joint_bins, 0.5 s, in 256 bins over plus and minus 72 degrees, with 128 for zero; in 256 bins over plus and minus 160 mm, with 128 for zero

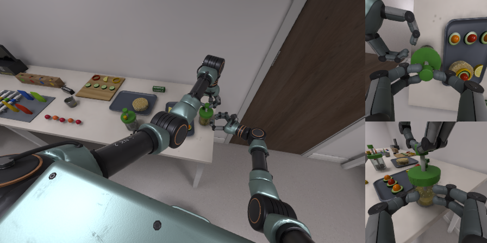R joints 25 -7 58 72 -62 -1, 632 32 75, 39 89 -24, 92 -40 0, 22, tips 0 -20 129, 12 19 130, -12 19 130. L joints 54 -16 51 -8 -104 -65, 648 79 139, 1 -3 -100, -25 97 -3, 17, tips 0 19 129, 12 -15 130, -12 -15 130. Torso joints 731. Base. Head 20 53. Camera 124 25 684, 56 21 -80, 34 -94 0

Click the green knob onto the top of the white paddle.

129 128 127 128 128 128 43 128 128 128 128 128 128 128 128 128 127 128 125 128 132 128 5 128 120 124 128 134 125 128 134 124 128 128 128 128 128 128
